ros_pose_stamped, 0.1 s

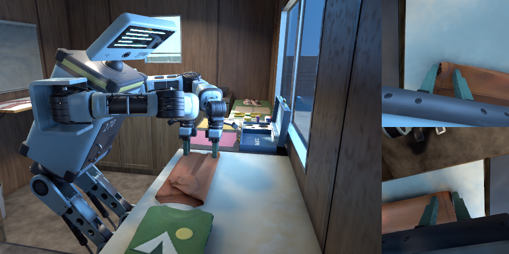R 402 109 816, -1 -5 -100, 5 100 -5, 30. L 535 97 815, 0 -5 -100, -7 -100 5, 32. Base. Camera 605 -1037 1256, -15 95 -27, 99 16 -1
right_pose: {position: {x: 0.4023, y: 0.1088, z: 0.8157}, orientation: {x: -0.028, y: -0.999, z: 0.027, w: 0.002}}
right_gripper: {position: 0.0303}
left_pose: {position: {x: 0.5350, y: 0.0969, z: 0.8152}, orientation: {x: 0.999, y: -0.033, z: 0.003, w: 0.024}}
left_gripper: {position: 0.0320}
base: {forward: 0.0000, left: 0.0000, turn_left: 0.000}

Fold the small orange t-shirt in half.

right_pose: {position: {x: 0.4029, y: 0.1052, z: 0.8147}, orientation: {x: -0.028, y: -0.999, z: 0.023, w: 0.003}}
right_gripper: {position: 0.0254}
left_pose: {position: {x: 0.5349, y: 0.0942, z: 0.8132}, orientation: {x: 0.999, y: -0.033, z: 0.002, w: 0.021}}
left_gripper: {position: 0.0260}
